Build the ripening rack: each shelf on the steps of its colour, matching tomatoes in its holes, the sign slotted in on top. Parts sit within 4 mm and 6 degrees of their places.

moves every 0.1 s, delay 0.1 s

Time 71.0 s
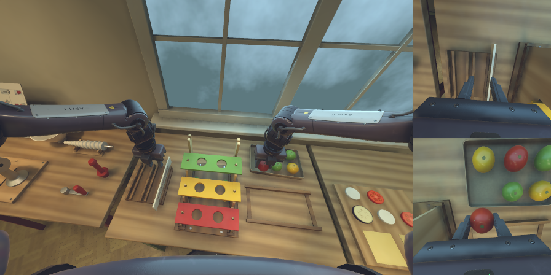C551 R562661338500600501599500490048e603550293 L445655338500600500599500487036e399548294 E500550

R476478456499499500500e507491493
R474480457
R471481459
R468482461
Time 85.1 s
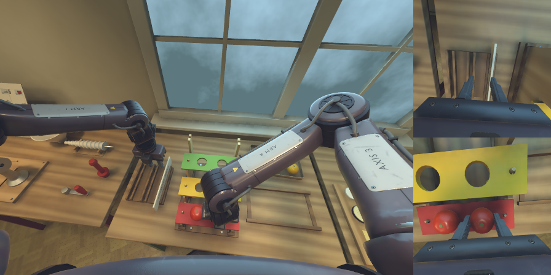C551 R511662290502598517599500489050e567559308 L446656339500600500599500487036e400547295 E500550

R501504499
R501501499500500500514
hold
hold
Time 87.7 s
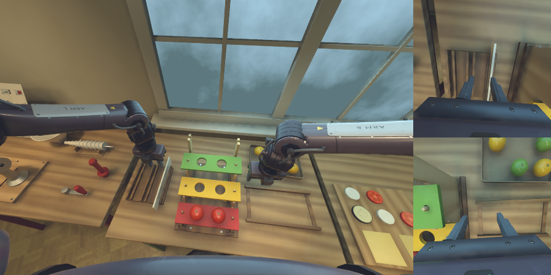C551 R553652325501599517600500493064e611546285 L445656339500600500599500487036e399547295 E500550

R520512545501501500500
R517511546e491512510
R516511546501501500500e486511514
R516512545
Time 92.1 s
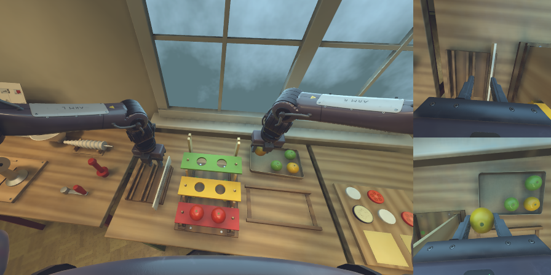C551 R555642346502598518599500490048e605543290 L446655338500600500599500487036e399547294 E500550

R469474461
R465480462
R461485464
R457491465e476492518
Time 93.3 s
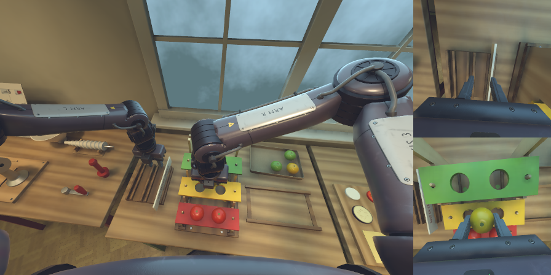C551 R501643313502598517599500490048e568542308 L446656339500600500599500487036e400547295 E500550

R482512499
R493505499
hold
hold
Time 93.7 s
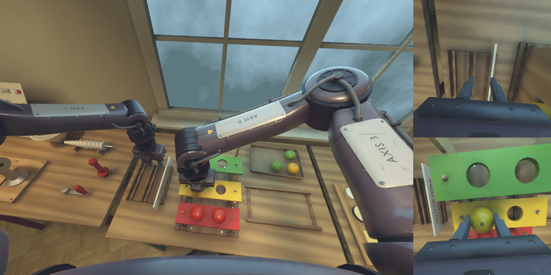C551 R494647313502598517599500490048e558547309 L446656339500600500599500487036e400547295 E500550

hold
R501504499
R502508499
R502508499
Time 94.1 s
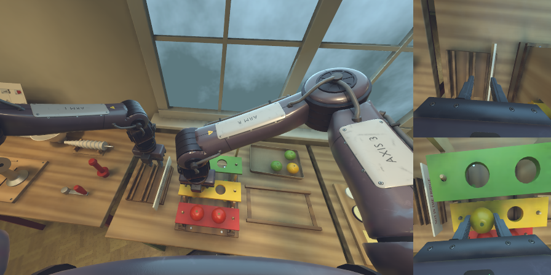C551 R494649313502598517599500490048e557547309 L446656339500600500599500487036e400547295 E500550

R502507499
R502504498
R502501498500500500516
R501500498
hold
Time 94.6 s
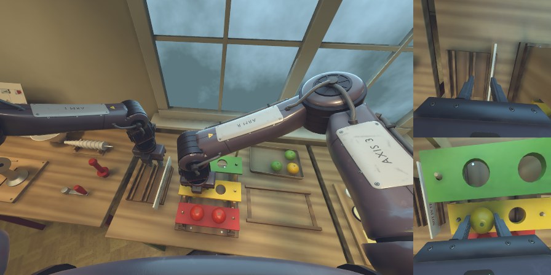C551 R494651314502598518599500490048e557549309 L446656339500600500599500487036e400547295 E500550

R501499498
hold
hold
hold
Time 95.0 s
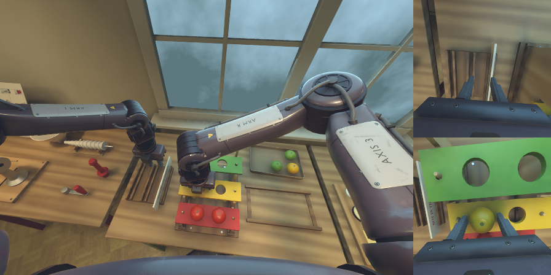C551 R494651313502598517599500490064e557549309 L446656339500600500599500487036e400547295 E500550

hold
hold
R501492499
R502483499
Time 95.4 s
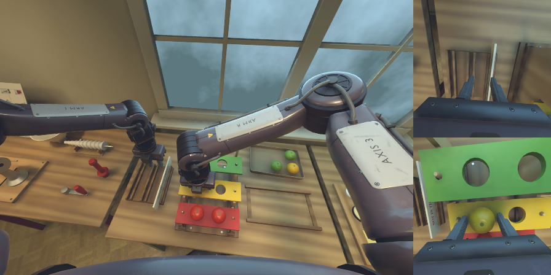C551 R494651313502598517599500490064e557549309 L446656339500600500599500487036e400547295 E500550

R505476500500501500500
R510473501500502500500e513483498
R525476503499504500500e523474495
R539481506498507501500e535473491
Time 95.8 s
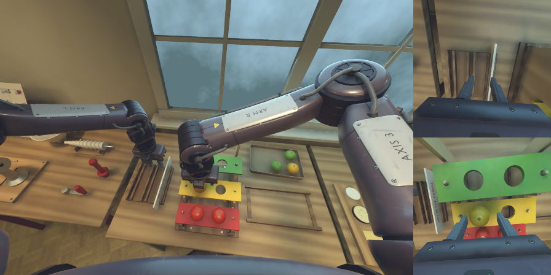C551 R497641314502599517599500488064e561543308 L446656339500600500599500487036e400547295 E500550

R549486508497509501500
R553490509497509500500
R553494510497509500500
R553497510497510501497
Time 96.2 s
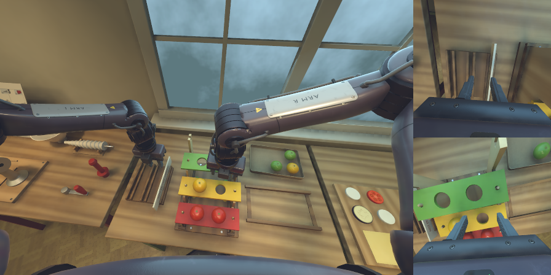C551 R521635319503599512596500473064e585535301 L446656339500600500599500487036e399547295 E500550

R552501510498510501500
R552503511498510500500e537502478
R552506512498510500500e532503478
R551510513498510501500e529507478
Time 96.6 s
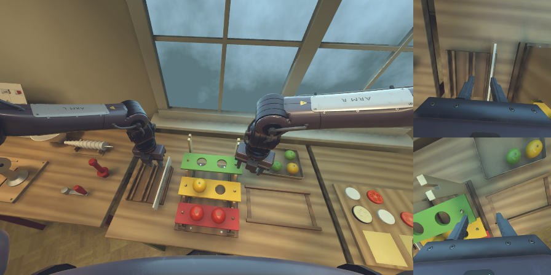C551 R544636324503600508591500458061e603537291 L446656339500600500599500487036e399547295 E500550

R549514513497510501500
R548516514498510501500
R547518514498510501500
R546520515498510501500
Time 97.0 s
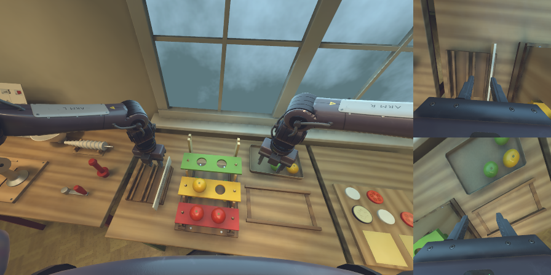C551 R564643330502600504584500446061e611540284 L446656339500600500599500487036e399547295 E500550

R545521515499510501500e508515493
R545522514499510501500e505516496
R544522515499510501500
R544523515500510500500
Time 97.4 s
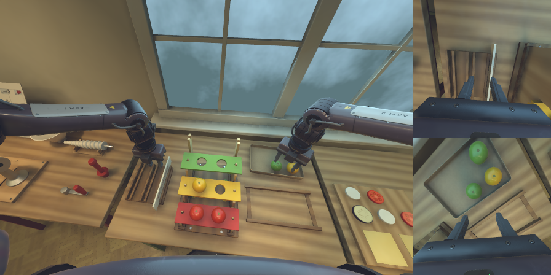C551 R587654338500600500573500432061e616548279 L445655339500600500599500487036e399547295 E500550

R542522515500509500500
R539520513500508500500
R529515510500507500500
R518509506500505500500
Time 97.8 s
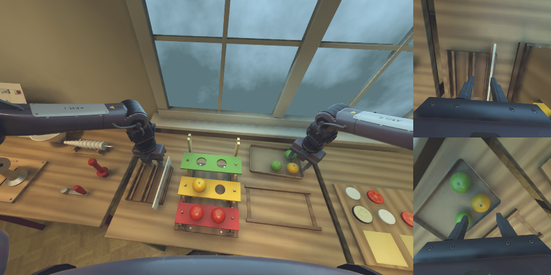C551 R604663344499600500564500423061e614553281 L445655339500600500599500487036e399547294 E500550

R507503502
hold
hold
hold
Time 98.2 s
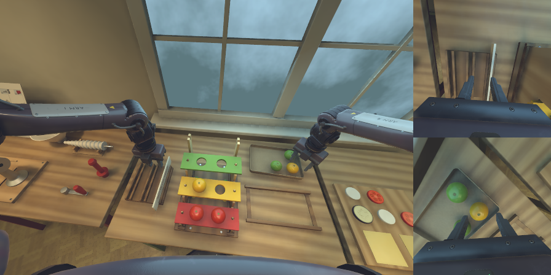C551 R606664345499600500563500422061e614554282 L445655338500600500599500487036e399547294 E500550

R500499499
R498502500
R495506501
R494511502
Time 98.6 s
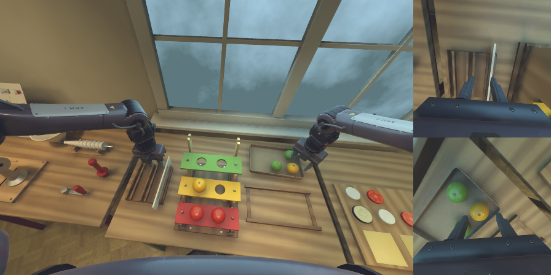C551 R605665345500600500563500422061e613554282 L445655339500600500599500487036e399547294 E500550

R495515501
R497517500
R499518500e492516505
R499517499
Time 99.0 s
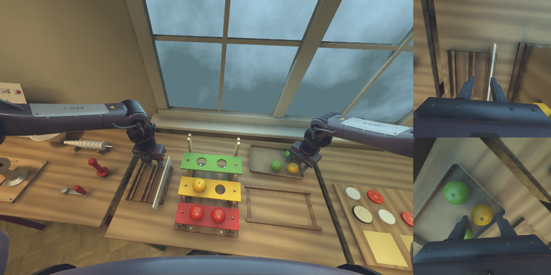C551 R604672346500600500563500422061e611558285 L445655338500600500599500487036e399547294 E500550

R500514498
R499508499501500500497
R499503499
hold
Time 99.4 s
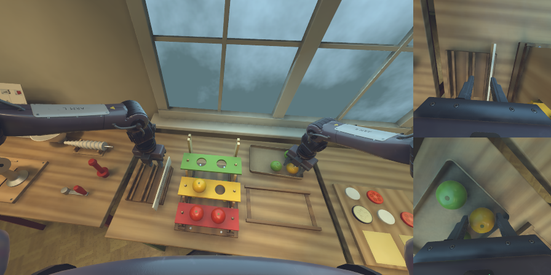C551 R604679346500600500563500422061e609563286 L445656338500600500599500487036e399547294 E500550

hold
R499499498
R499499498500500500497
R500499499
